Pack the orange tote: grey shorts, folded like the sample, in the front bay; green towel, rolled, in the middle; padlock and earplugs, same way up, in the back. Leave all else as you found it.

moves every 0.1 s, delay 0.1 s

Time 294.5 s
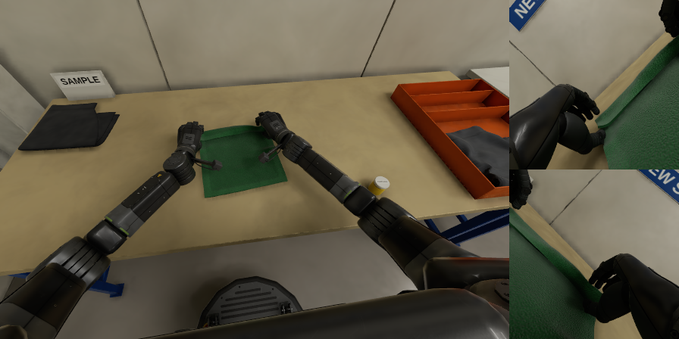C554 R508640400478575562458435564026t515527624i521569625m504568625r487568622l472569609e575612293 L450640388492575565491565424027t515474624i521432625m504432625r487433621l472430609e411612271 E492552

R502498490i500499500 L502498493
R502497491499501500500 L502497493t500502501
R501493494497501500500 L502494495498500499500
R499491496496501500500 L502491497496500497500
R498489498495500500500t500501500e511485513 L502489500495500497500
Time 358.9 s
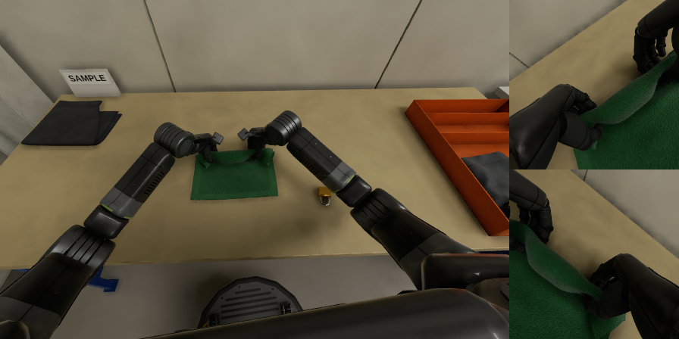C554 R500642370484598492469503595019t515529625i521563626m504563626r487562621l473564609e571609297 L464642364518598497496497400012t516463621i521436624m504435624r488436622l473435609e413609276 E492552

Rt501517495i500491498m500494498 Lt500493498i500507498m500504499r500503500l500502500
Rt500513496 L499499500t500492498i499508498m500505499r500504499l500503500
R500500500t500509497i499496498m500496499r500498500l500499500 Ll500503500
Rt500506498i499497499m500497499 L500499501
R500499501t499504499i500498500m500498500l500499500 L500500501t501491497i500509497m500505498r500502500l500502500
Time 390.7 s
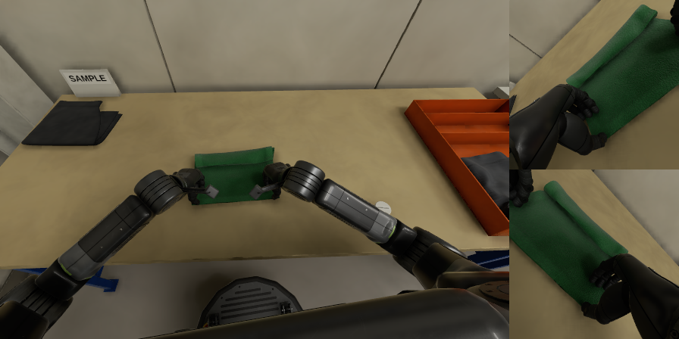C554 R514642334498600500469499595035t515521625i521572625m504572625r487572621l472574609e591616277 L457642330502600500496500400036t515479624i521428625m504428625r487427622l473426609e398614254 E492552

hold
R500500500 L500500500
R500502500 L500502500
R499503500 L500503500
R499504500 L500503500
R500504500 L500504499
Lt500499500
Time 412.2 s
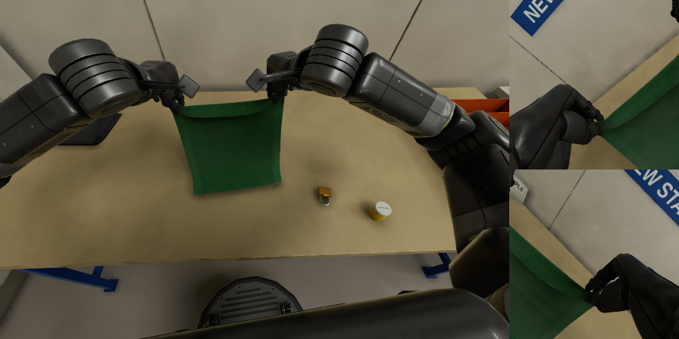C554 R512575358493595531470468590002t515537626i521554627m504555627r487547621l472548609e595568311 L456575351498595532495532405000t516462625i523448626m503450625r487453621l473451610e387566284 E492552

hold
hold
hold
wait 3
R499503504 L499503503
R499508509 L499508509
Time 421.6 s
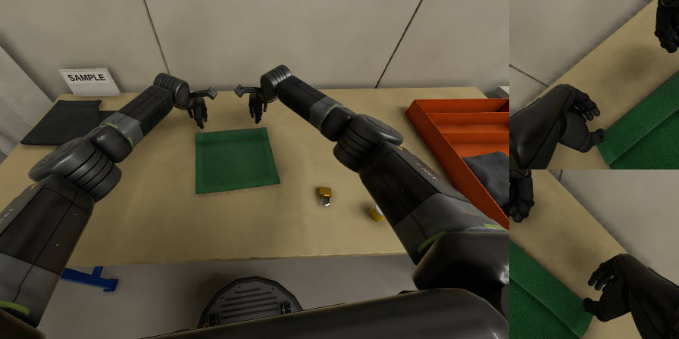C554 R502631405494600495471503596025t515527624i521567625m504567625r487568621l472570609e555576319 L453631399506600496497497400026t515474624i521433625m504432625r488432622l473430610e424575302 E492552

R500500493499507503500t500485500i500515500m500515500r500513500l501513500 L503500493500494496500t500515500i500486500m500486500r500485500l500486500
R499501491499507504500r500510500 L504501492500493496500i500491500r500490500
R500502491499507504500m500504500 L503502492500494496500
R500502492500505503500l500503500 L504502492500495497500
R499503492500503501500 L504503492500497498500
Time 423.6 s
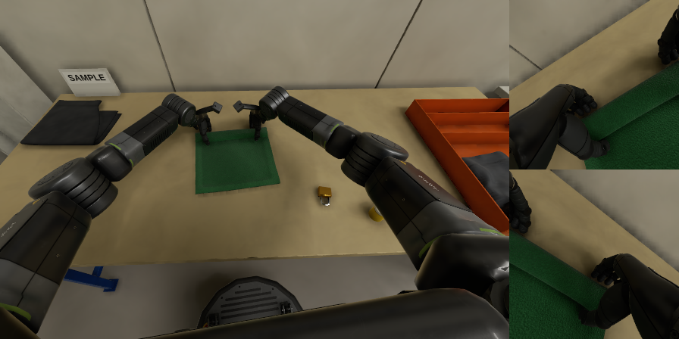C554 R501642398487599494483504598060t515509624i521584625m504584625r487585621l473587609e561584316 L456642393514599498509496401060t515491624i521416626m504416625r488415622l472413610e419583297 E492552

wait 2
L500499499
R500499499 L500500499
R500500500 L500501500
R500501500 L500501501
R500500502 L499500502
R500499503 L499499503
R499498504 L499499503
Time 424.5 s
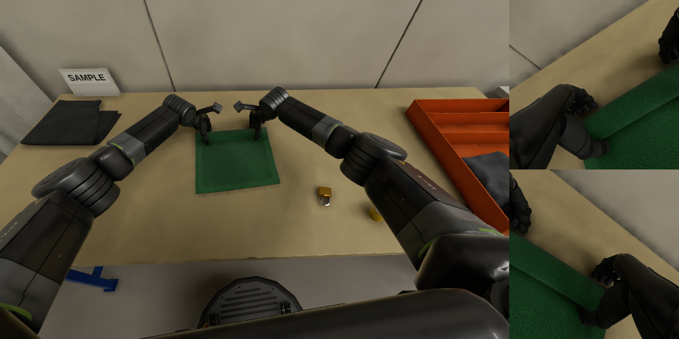C554 R501642399487599494483504598060t515509624i521584625m504584625r487585621l473587609e561584316 L456643393514599498509496401060t515491624i521416626m504416625r488415622l472413610e421583298 E492552

R500499503 L500499503m500499501
R500499503 L499499503
R501499504 L499499503
R500498504 L499499503m500498501
R500499504 L499499503
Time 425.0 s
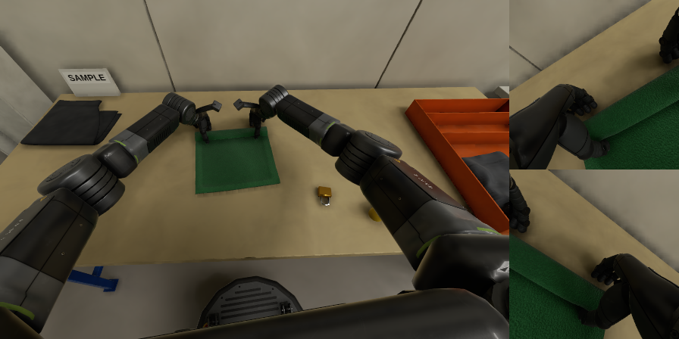C554 R501642401487599494483504598060t515509624i521584625m504584625r487585621l473587609e558583317 L456642396514599498509496401060t515491624i521416626m504417625r488415622l472413610e423583299 E492552

R499499503 L498499503m500497501
R500499503 L498499503m500497500
R500498503 L499499502
R500498503 L500499502
R500498502 L500499501
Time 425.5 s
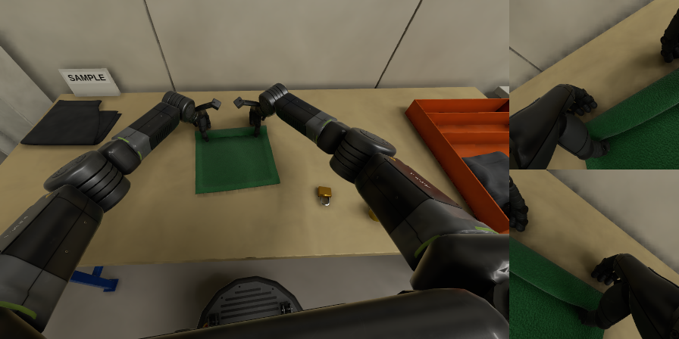C554 R501642404487599494483504598060t515509624i521584625m504584625r487585621l473587609e555582317 L455642398514599498509496401061t515491624i521416626m504415625r488415622l472413610e426582300 E492552

R500499501 L499499501
R500499500
hold
hold
hold
Rt500506500i500495500m500495500r500495500l500495500 Lt500494500i500504500m500505500r500505500l500504500
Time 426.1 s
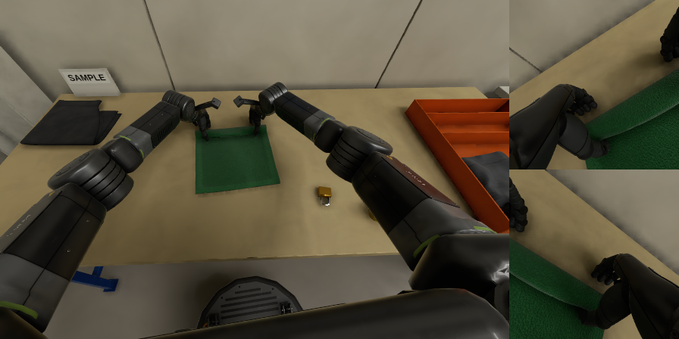C554 R501642405487599494483503598060t515509624i521584625m504584625r487585621l473587609e553582317 L455642399514599498509496401061t515491624i521416626m504415625r488415622l472413610e427581301 E492552

hold
Rt500506500i500495500m500495500r500495500 Li500505500r500505500
R501498499t500504500i500495500m500495500r500495500l500496500 Lt500496500i500505500m500505500r500505500l500503499
Rt500504500i500495500m500495500r500495500l500496500 Lt500496500i500505500m500505500r500505500
Ri500495500m500495500r500495500l500496500 Lt500496500i500505500m500505500r500505500l500504500
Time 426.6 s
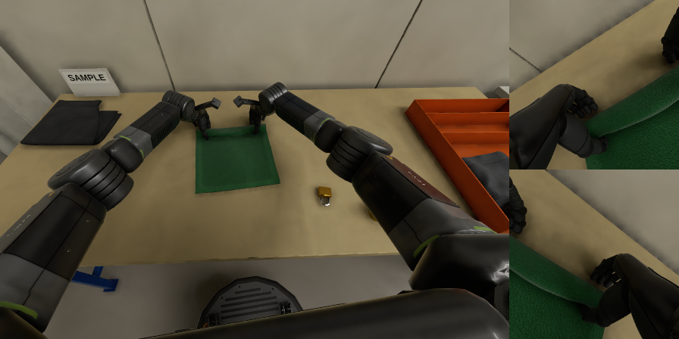C554 R501642405487599494483503598047t515516624i521577625m504577625r487578621l473581609e553582317 L455642399514599498509496401049t515485624i521422626m504421625r488422622l473419609e427581301 E492552

Rt500504500i500496500m500495500r500495500l500496500 Lt500496500i500506500m500505500r500505500l500506500
Ri500496500m500495500r500495500l500496500 Lt500496500i500506500m500505500r500505500l500506500
Rt500504500i500496500m500495500r500495500l500496500 Lt500496500i500506500m500505500r500506500l500505500
Rt500504500i500496500m500495500r500495500l500496500 Lt500496500i500506500m500505500r500506500l500505500
Rt500504500i500496500m500495500r500495500l500496500 Lt500496500i500506500m500505500r500506500l500505500
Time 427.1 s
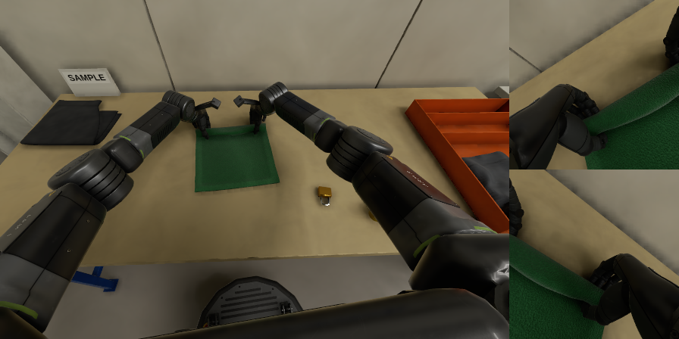C554 R501642405487599494483503598035t515520624i521571625m504570625r487570621l473574609e553582317 L455643399514599498509496401036t515480624i521431626m504429625r488430622l472426609e427581301 E492552

Rt500504500i500496500m500495500r500495500l500496500 Lt500496500i500506500m500505500r500506500l500505500
Rt500504500i500496500m500495500r500495500l500496500 Lt500496500i500506500m500505500r500506500l500505500
Rt500504500i500496500m500495500r500495500l500495500 Lt500495500i500506500m500505500r500506500l500505500
Rt500504500i500496500m500495500r500495500l500495500 Lt499495500i500507500m500505500r500506500l500505500
Rt499505500i500496500m500495500r500495500l500495500 Lt499495500i500507499m500505500r500506500l500505500
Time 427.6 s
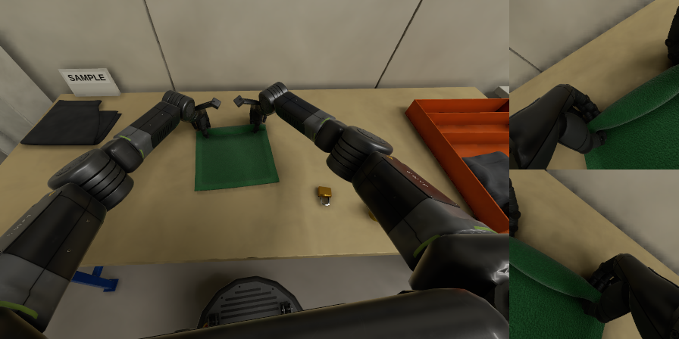C554 R501642405487599494483503598023t516525624i521565625m504562625r487563621l472568609e553582317 L455642399514599498509496401023t516475625i521439626m504436625r488439622l472434609e427581301 E492552

Rt499505500i500495500m500495500r500495500l500494500 Lt500494500i500507499m500505500r500506500l500505500
Rt500505500i500495500m500495500r500495500l500494500 Lt500494500i500507500m500505500r500506500l500505500
Rt500506500i500494500m500494500r500495500l500494500 Lt500493500m500505500r500506499l500505500
Rt500506500i500495500m500494500r500495500l500494500 Lt500493500i500508499m500505500r500506499l500505500
Rt500506500i500494500m500494500r500495500l500494500 Lt500491499i500508497m500506499r500506500l500505500
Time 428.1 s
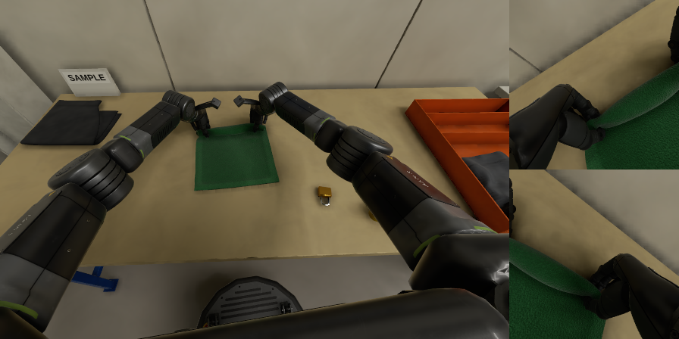C554 R501642405487599494483503598011t515531625i521559626m504555626r487555622l472559609e553582317 L455642399514599498509496401012t515471625i521446627m504443626r488448622l472442609e427581301 E492552

Rt500507499i500493499m500493499r500495500l500494500 Lt500496499i500507498m500506500r500504500l501505500
Rt500504499i500492499m500492499r500495500l500494500 Li499503499m500506499l501505500
Rt500504499i500491499r500495500l500494500 Lm500506499l500505500
Rt501511497i500494498m501496498 Lt501490498i499505499m500502499l500504500
Rt501521494i499490496m501495496 Lt502481495i499508497m500503497
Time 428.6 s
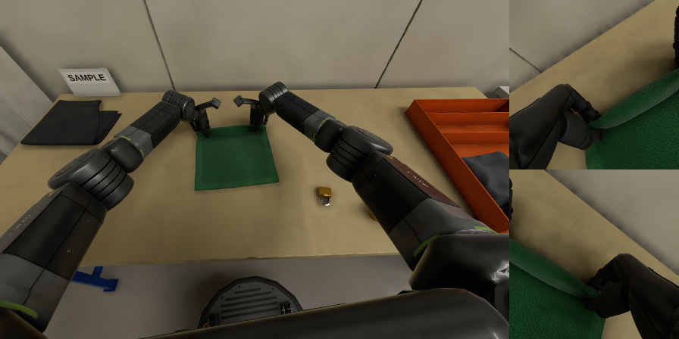C554 R501642405487599494483503598009t515529626i521555627m503550627r487548622l472550610e553582317 L455642399514599498509496401008t514472626i521449626m504449626r488453622l472449609e427581301 E492552

Rt502530491i499487495m501492496 Lt503474492i499511495m500505496
Rt502530490i499487494m501492496 Lt503473491i499513495m500507497
hold
Rt503531490m501491496
L500499499t503475491i498513494m501508496
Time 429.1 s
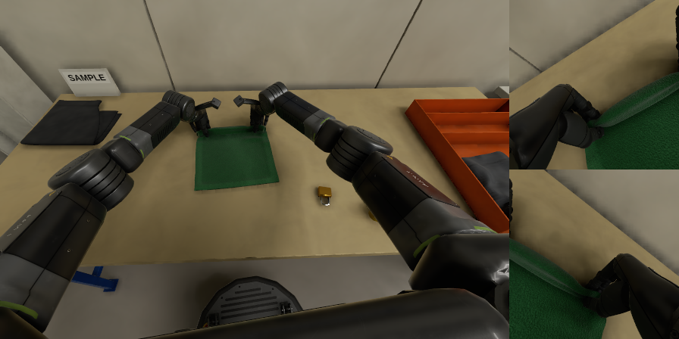C554 R501642405487599494483503598006t514530626i522552626m504550627r487547622l472548610e553582317 L455642399514599498509496401005t514468625i522450626m503447626r487452622l472451609e427581301 E492552

R501500500 Lt503474491i497513494
Ri497487494m502491495 L500499499
Rt504532489
L499499500
R501500500 Li500515494
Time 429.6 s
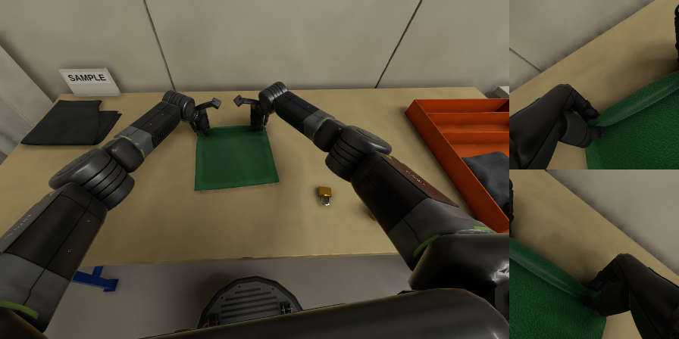C554 R501642405487599494483504598006t513530626i520553626m504550627r487547622l472548610e552581318 L455642399514599498509496401004t514467625i519448626m504447626r487452622l472451609e428581301 E492552

R501500500
hold
R501500500 L499499500
Lm501508496
hold
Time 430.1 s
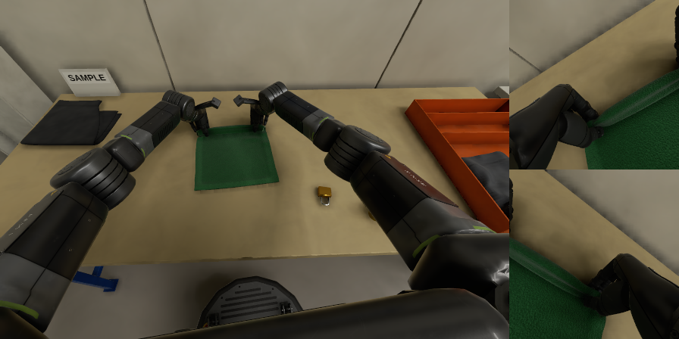C554 R500642406487599494483504598006t514531626i519554627m504550627r487547622l472548610e552581318 L455642399514599498509496401004t513467625i518448626m504447626r487452622l472451609e428581301 E492552

R502500500
hold
hold
hold
L499499499
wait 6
R502499499502501500500 L499499499503500500500
R502499499504501501500 L499498498505500501500
R503499498507500501500 L500497497508499501500
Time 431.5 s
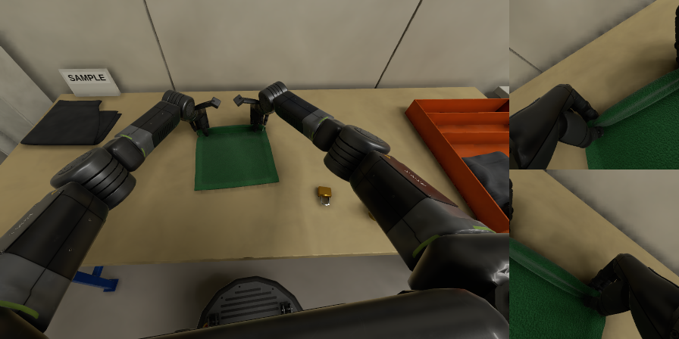C554 R500642406487599495483503599006t514531626i519554627m504550627r487547622l472548610e552581317 L455642400514599499509497400004t513467625i518448626m504447626r487452622l472451609e428581301 E492552

R503498497510500501500e522507496 L500497496510499501500e480506491
R503497496512500502500 L500497495511500502500
R503497495513501502500 L500496495512500502500
R503497495513501502500 L500496494513500502500
R503497496513500502500 L500496494513500501500
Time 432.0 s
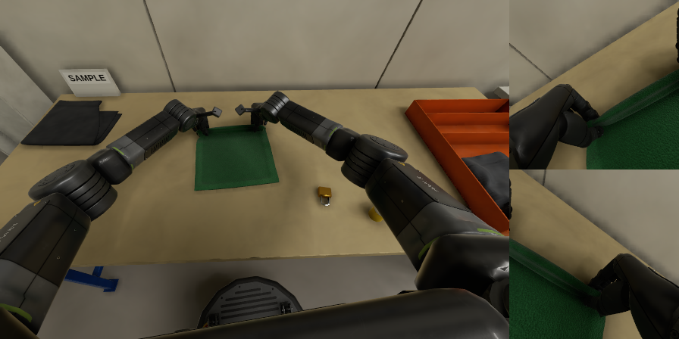C554 R501641405484598512483486598006t514532626i519555627m504551627r487547622l472548610e563586315 L455641399511598515510514402004t513466625i518448626m504447627r487452622l472451609e418585296 E492552

R503496496513500502500 L500496494513500501500
R503497495513500502500 L500497495513500502500
R503497495513500502500 L500497495514500502500
R502497495513500502500 L500497494514500502500
R502496495514501502500 L500497494513500502500
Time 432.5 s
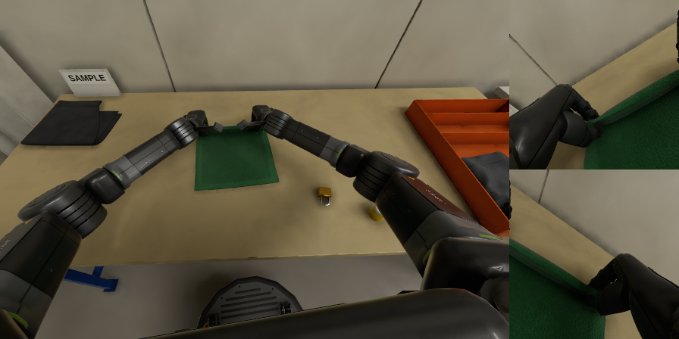C554 R501640404481593533484464592005t514533626i519555627m504551628r487548622l472548610e570594310 L455640398509592537509536407004t514466625i518447626m504447627r487452622l472451609e412592290 E492552

R502497495514501502500 L500497494513500502500
R502498495513500502500 L500498494513500502500
R502498495513500501500e501517485 L500499494514500501500e503519485
R502498496514500502500e499518484 L500499495514500501500
R502499496514500502500t503527490 L500499495514500502500
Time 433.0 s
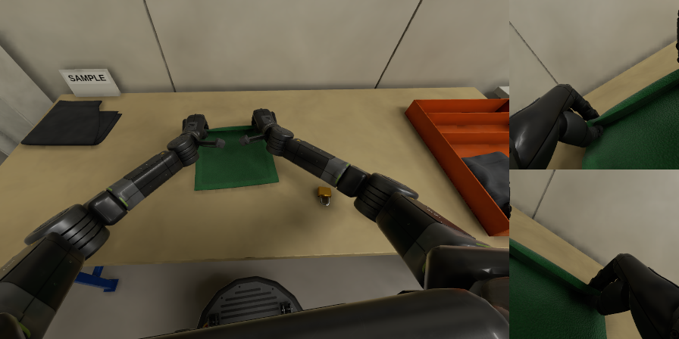C554 R501639402478582553485444582005t514534626i519555627m504552628r487548622l472548610e572603302 L455639396506582557508556418004t514465625i518447626m504446627r487452622l472451609e412602282 E492552

R502500495513500502500 L500500495513499502500
R502499495513501502500 L500500494513499502500
R502500494513501502500 L500500494513500502500
R502501494512501501500 L500501494512500501500
R502501495509500501500 L500501495509500501500
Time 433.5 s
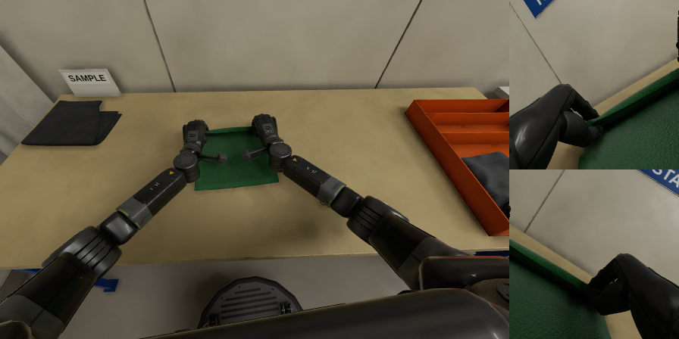C554 R502639401476568570488427567004t514535625i519556627m504552628r487548622l472548610e568614293 L455639394504567574506574433004t514465624i518446626m504446627r487452622l472451609e416612275 E492552

R502501496507500501500 L500501495507500501500m501510495
hold
hold
L500498499
hold
